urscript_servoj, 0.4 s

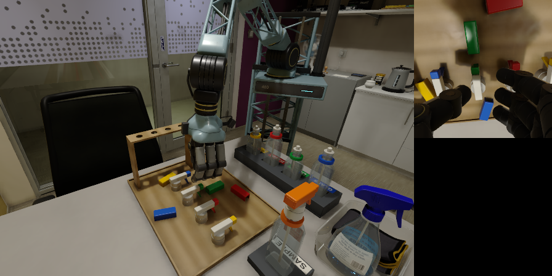R joints 29 52 29 83 -32 48 -35, 845 -164 131, 9 -4 -100, 70 71 4, 32, tips 0 -29 176, 30 26 178, 0 27 178, -30 26 178. Torso joints 486. Base. Camera 1329 19 508, -84 -29 -47, -33 94 2
servoj([0.5107, 0.9003, 0.5005, 1.4515, -0.5609, 0.8338, -0.6162])
rq_move(202)
set_thumb([0.000, -0.029, 0.176])
set_index([0.030, 0.026, 0.178])
set_middle([0.000, 0.027, 0.178])
set_ring([-0.030, 0.026, 0.178])
set_torso([0.486])
set_base([0.000, 0.000, 0.0000])

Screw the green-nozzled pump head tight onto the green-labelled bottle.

servoj([0.5552, 0.9512, 0.5288, 1.4258, -0.5923, 0.8056, -0.7701])
rq_move(200)
set_thumb([0.000, -0.029, 0.175])
set_index([0.030, 0.027, 0.178])
set_ring([-0.030, 0.027, 0.178])
set_base([0.000, 0.000, 0.0003])
